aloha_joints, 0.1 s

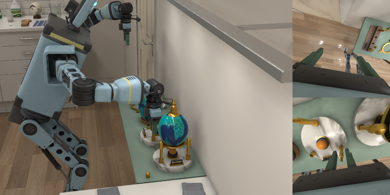R joints 114 80 -92 97 89 -85 17, 451 -516 882, -1 0 -100, 0 -100 0, 26. L joints 141 63 -90 112 -72 105 -128, 435 319 1078, 0 0 -100, 0 -100 0, 110. Torso joints 396. Base. Camera 176 -1940 1694, 15 90 -41, 99 -17 -1
[2.455, 1.093, -1.566, 1.958, -1.255, 1.832, -2.234, 1.00, 1.994, 1.398, -1.614, 1.688, 1.551, -1.484, 0.293, 0.23, 0.396, 0.000, 0.000, 0.000]

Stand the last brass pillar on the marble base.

[2.455, 1.094, -1.566, 1.958, -1.255, 1.832, -2.234, 1.00, 2.003, 1.400, -1.604, 1.692, 1.555, -1.503, 0.294, 0.23, 0.396, 0.000, 0.000, 0.000]
